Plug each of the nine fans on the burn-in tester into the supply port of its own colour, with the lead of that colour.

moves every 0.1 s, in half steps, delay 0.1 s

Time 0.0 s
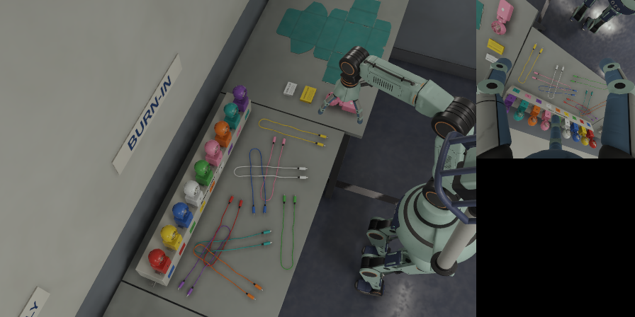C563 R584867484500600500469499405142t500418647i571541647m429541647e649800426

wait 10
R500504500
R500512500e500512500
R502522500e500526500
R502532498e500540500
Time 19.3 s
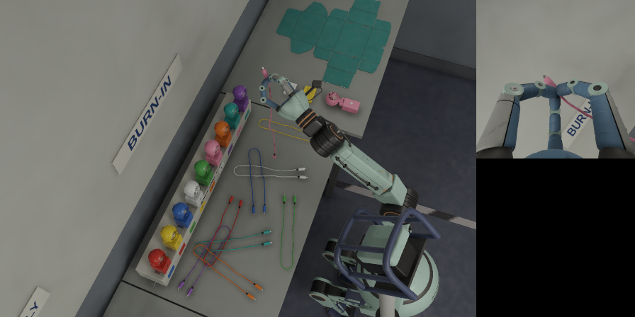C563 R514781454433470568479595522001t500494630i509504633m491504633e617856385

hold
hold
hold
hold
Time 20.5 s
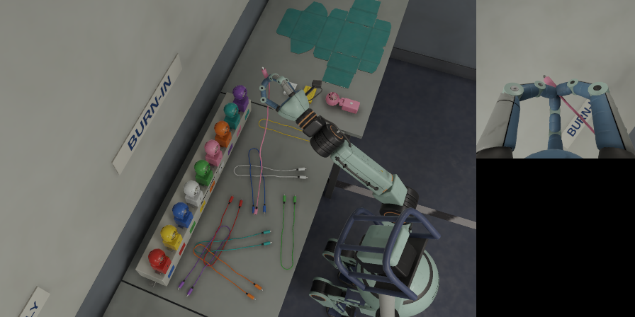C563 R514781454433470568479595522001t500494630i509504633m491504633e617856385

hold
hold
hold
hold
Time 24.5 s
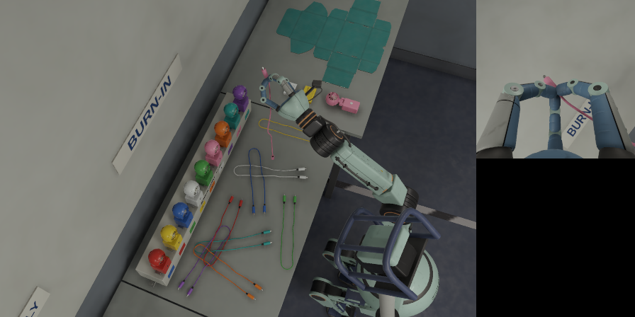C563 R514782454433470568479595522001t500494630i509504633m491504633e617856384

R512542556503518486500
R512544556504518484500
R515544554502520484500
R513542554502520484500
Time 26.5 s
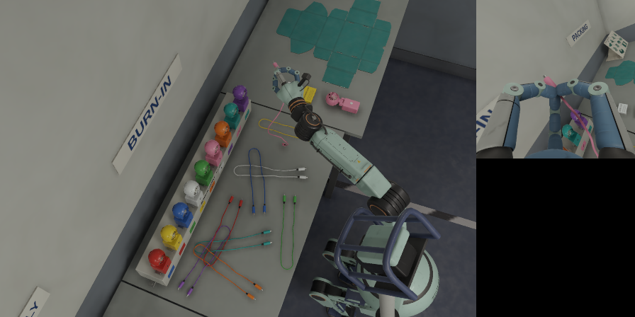C563 R525844504464505593546588513001t500494630i509504633m491504633e610858387

R484596480489494485500
R480596476489494485500
R477596473489492485500
R473594471489490485500
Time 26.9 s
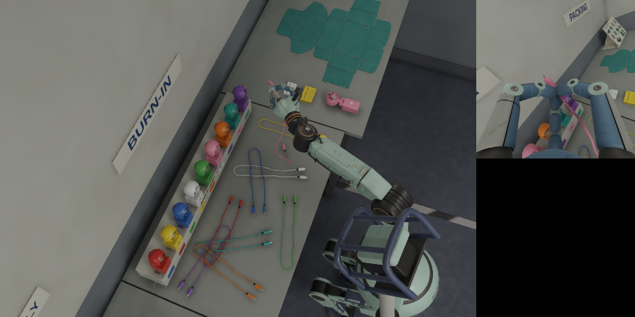C563 R522862499462514591554583510001t500494630i509504633m491504633e612857385

R471592467489490485500
R471588465489490487500
R470590463491488487500
R466588460491488487500
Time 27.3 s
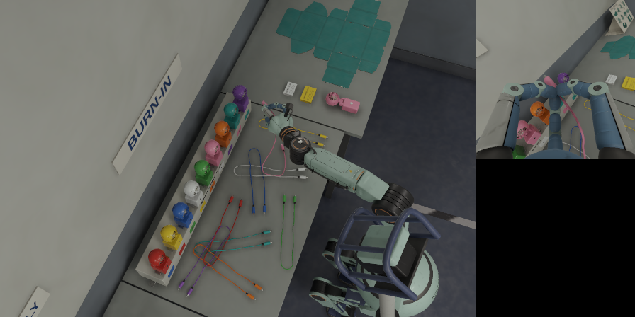C563 R514885490456526586563577509001t500494630i509504633m491504633e612857386

R464586460491488487500
R464586462491486487500
R462584462491486487500
R460582460493486487500
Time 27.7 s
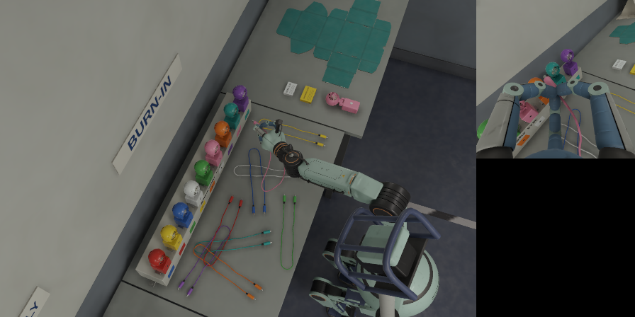C563 R507902483452534581569572511001t500494630i509504633m491504633e609858388

R458582462493486487500
R455584463493488487500
R451582465493488487500
R449584469493488489500
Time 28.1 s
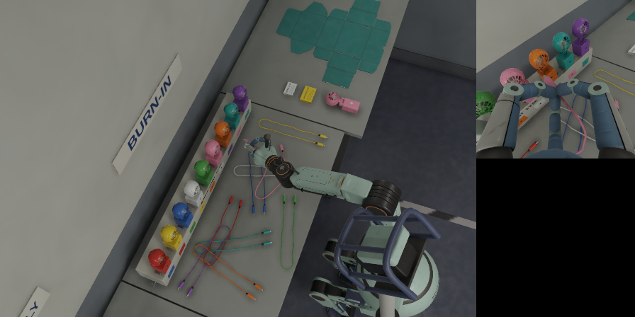C563 R497922473448544574575565514001t500494630i509504633m491504633e601861392

R446582476495488489500
R444580482495490491500
R448566493495494493500
R458550502496498496500
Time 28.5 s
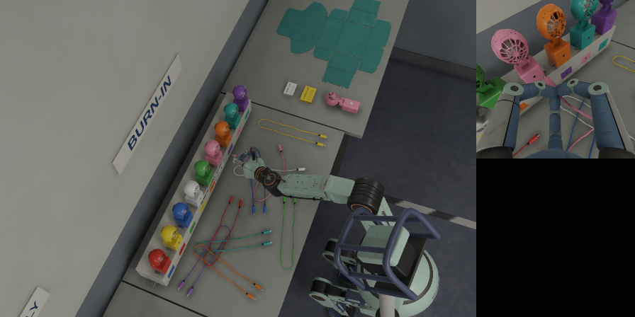C563 R486938469447549569578561517001t500494630i509504633m491504633e589866396

R476528504
hold
R502498500500498500500
hold
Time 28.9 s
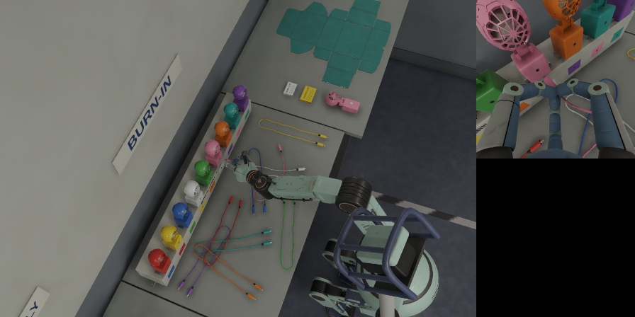C563 R482943469447551568579560517001t500494630i509504633m491504633e586868398

hold
hold
hold
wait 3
R492500503498502500500
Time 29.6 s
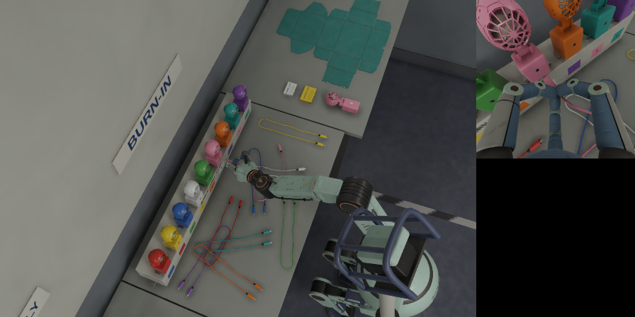C563 R482943469447551568579559517001t500494630i509504633m491504633e586868398

R483498504496502498500
R479498504496500498500
R481500504496500498500
R485504505
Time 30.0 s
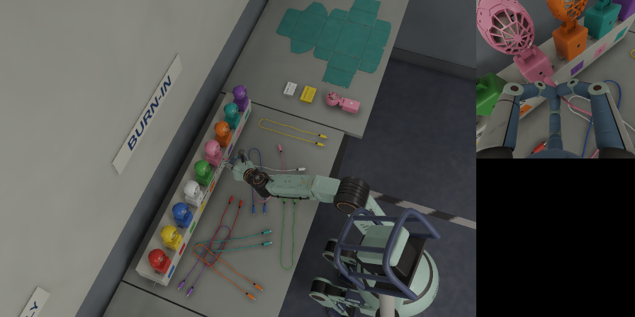C563 R478943470448554566580559515001t500494630i509504633m491504633e583870399

R489506505498500500500
R492508503
R494506503
R494502503
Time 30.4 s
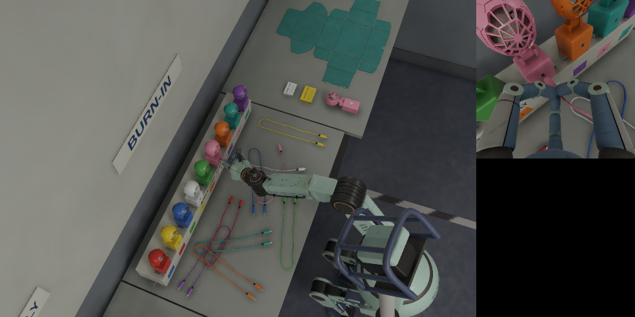C563 R476944471448554566580559514001t500494630i509504633m491504633e581871400

R491498505
R487498505
R487498505
R485498505
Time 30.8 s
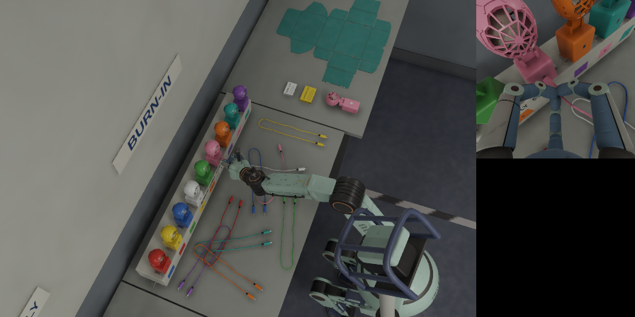C563 R475944472448554566580559514001t500495629i509505633m491505633e580872400

R483500506
R481502506
R481502508
hold
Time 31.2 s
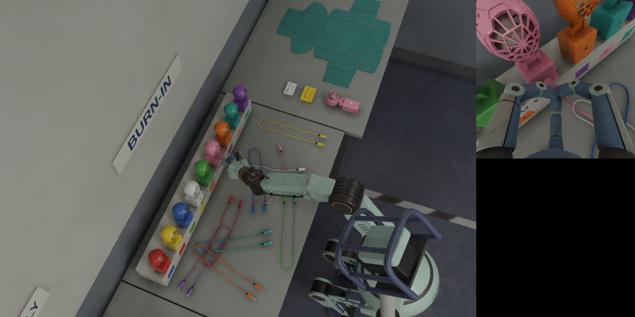C563 R474944472448554566580559514001t500496629i509506632m491506632e579873401

hold
R492504503
R498504502
R502504498
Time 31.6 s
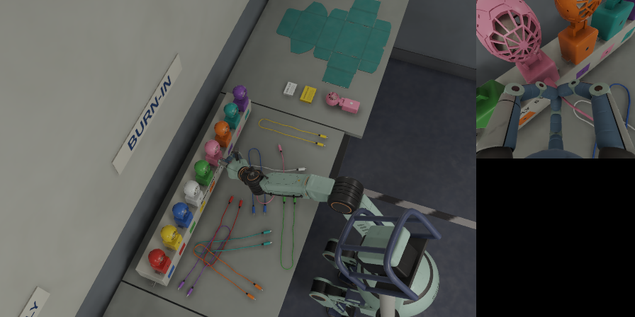C563 R474943472448554566580559514001t500495629i509505633m491505633e579873401

R506502497
R504502498
R500502500
hold
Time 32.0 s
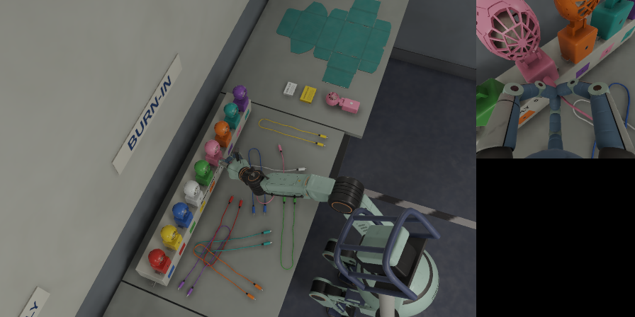C563 R474944472448554566580559514001t500494630i509504633m491504633e580872400

hold
Rt500504497i488494490m511494490
Rt500497500i496499495m504499495
Rt500489503i505504499m495504499
R500500500t500487504i508506500m492506500
Rt500487503i509507500m491507501
Ri506504501m494504501
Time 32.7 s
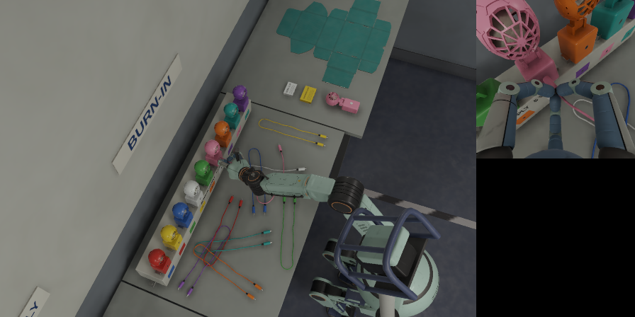C563 R474944472448554566580559514015t500484632i513507632m487508632e580872400

Rt500498500
Rt500501500i500500501
hold
hold
R509494491
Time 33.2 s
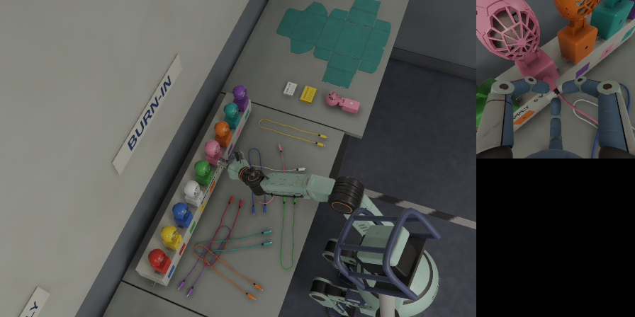C563 R474944472448554566580559514024t500480633i517510633m483510632e580872400

R525484476m500499500
R533480473495506506500
R528486483486514515500
R521492492480520522500
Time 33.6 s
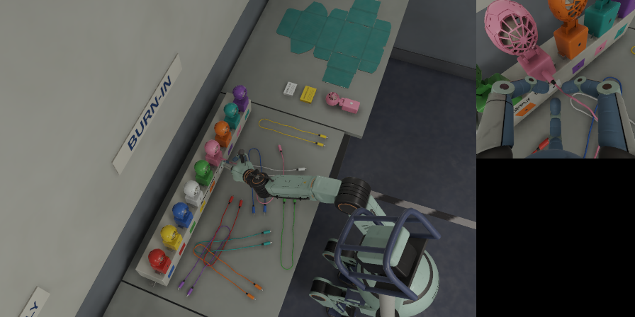C563 R480940467448554566577563508023t500480633i517510633m483510632e585868397

R521494496479522524500
R520494498480522522500
R518496500480522522500
R518496500480522522500
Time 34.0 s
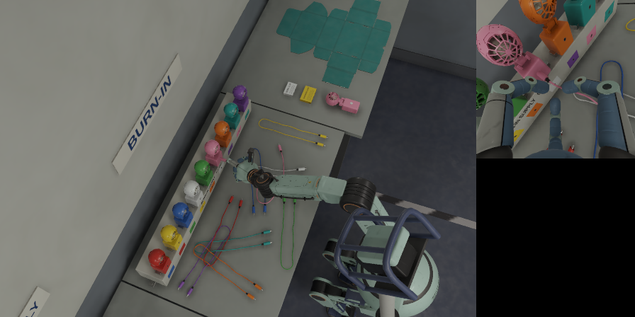C563 R485939467450556566562576482023t500480633i517510633m483509632e589866396

R518498502481522524500
R516498504481522524500
R516498504480524522500
R516500502480524522500
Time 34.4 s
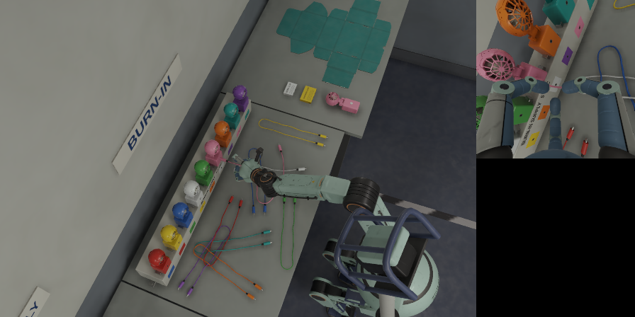C563 R488939468452557566543581461023t500480633i517510633m483509632e591865396

R516500504482522522500
R516500504482522522500
R516500504482524522500
R516500506481524524500
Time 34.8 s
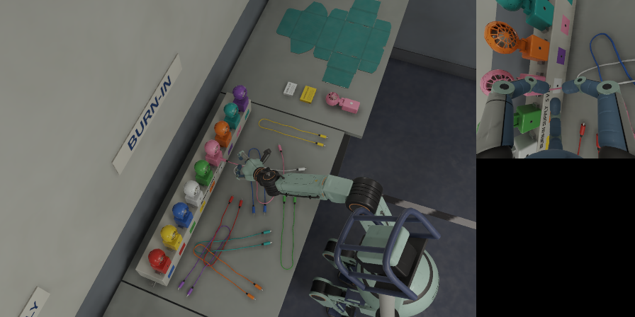C563 R492939468454558567521580444023t500480633i517510633m483509632e593864395

R516500506482524522500
R516502506482524522500
R514502505484524522500
R514502505484524522500
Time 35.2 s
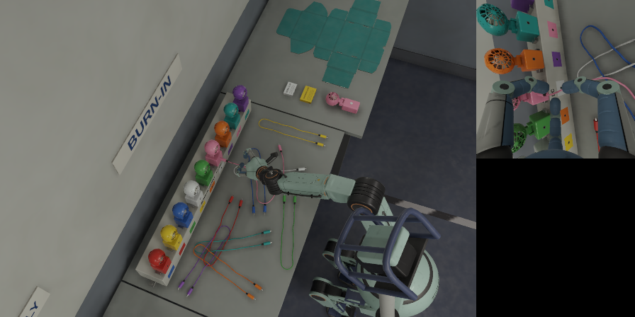C563 R495939470455559567496573432023t500480633i517510633m483509632e594864395

R514502505482524522500
R514502505484524522500
R513502507484524522500
R513502507484524522500
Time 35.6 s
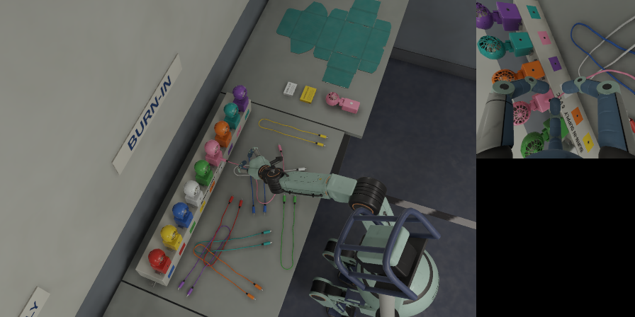C563 R498939471458561567471561426023t500480633i517510633m483509632e595863395

R515504508483526524500
R515504508484526522500
R513502507484524522500
R511502507484524522500
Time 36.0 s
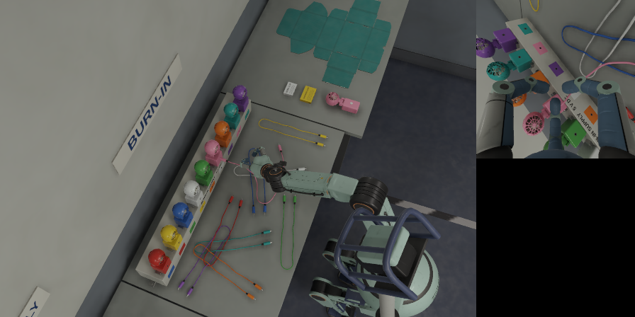C563 R501940473460562567448545427023t500480633i517510633m483509632e596863395

R514504505484526522500
R513504507484526522500
R513504507486524523500
R513504507486524523500
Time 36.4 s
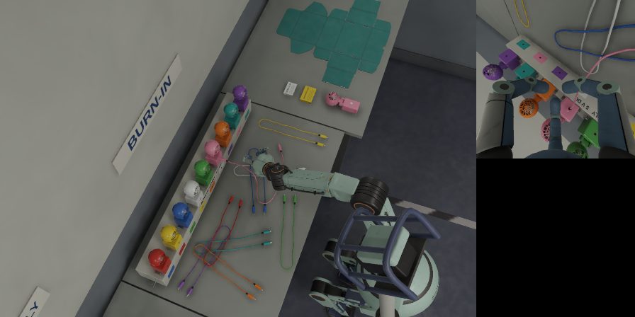C563 R504941474462563567429526435023t500480633i517510633m483509632e597863395

R511504507486526523500
R511504509486526523500
R513504509486526523500
R513504507486526523500
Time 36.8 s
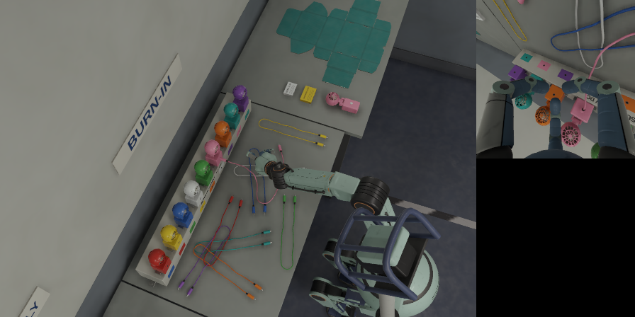C563 R507942476464564568416508447023t500480633i517510633m483509632e597862395

R513504507486526523500
R511506507486526523500
R511506507486526523500
R513506509486526523500
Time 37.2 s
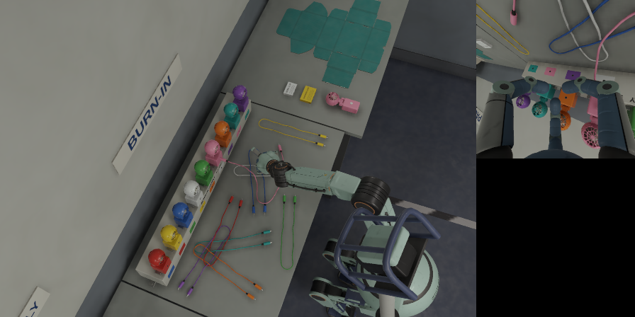C563 R510943478467566568406485468023t500480633i517510633m483509632e597862395

R513504509488526523500
R511506507488526523500
R511506507488526523500
R511506509486528523500
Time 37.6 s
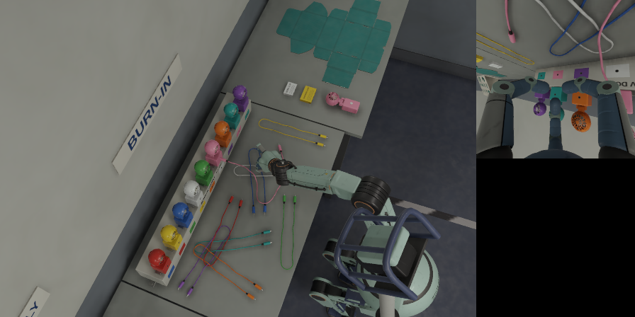C563 R512944479468567568406469486023t500480633i517510633m483509632e597862395

R513506509488528523500
R513506509488528523500
R511506509488526523500
R511506509488526523500
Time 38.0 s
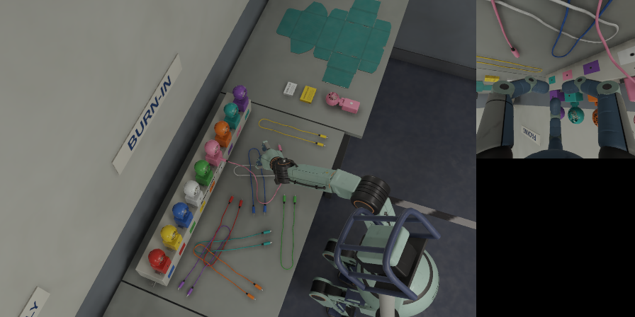C563 R515946482471568567414451512023t500480633i517510633m483509632e597863396

R511506509488526521500
R511506507488528521500
R511506507490528523500
R511506509490528523500
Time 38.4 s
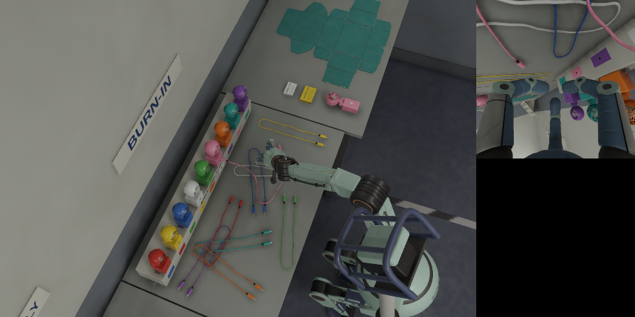C563 R518947483474569567428440534023t500480633i517510633m483509632e597863396

R511506509490528523500
R511508509490528523500
R511508509490528521500
R507504507492520517500
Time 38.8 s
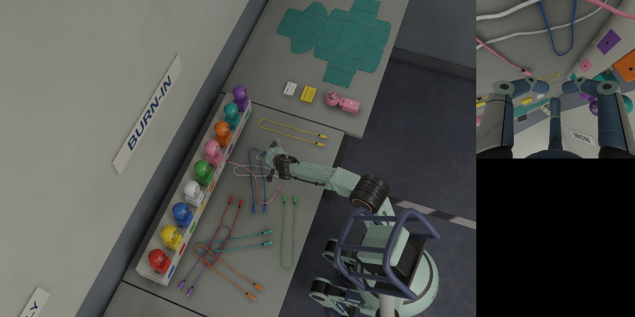C563 R520949485476571567448433552023t500480633i517510633m483509632e596863397

R504502502495510508500
hold
hold
hold
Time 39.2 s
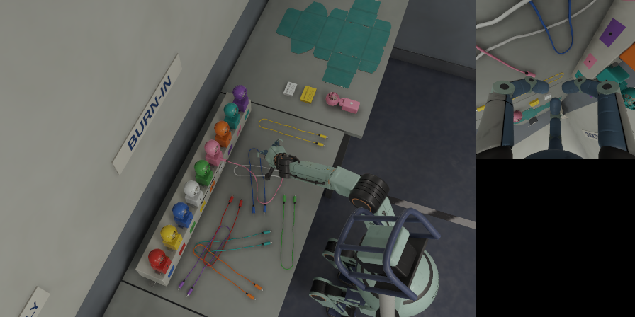C563 R520949486477571566450433555023t500480633i517510633m483509632e596863397

R504504504497510510500
R509506509492522519500
R511508509490528523500
R511508509490530523500
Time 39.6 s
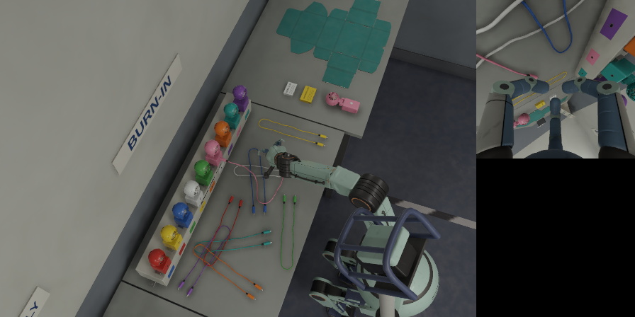C563 R522950487477572566466431564023t500480633i517510633m483509632e596863398

R511510509490530521500
R511510511492530521500
R511508509492530523500
R511508509492528523500
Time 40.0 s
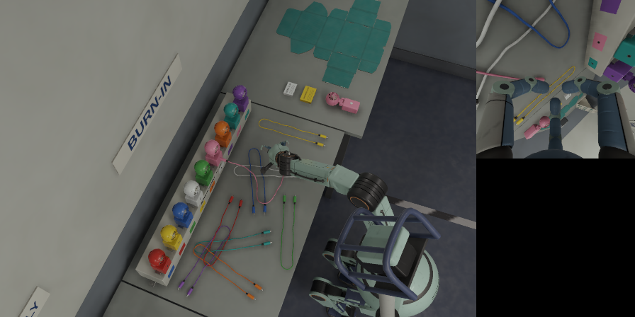C563 R525952489481573565497433574023t500480633i517510633m483509632e595864399

R511508509490528521500
R509510509490530521500
R509510509492530521500
R509510509492530521500
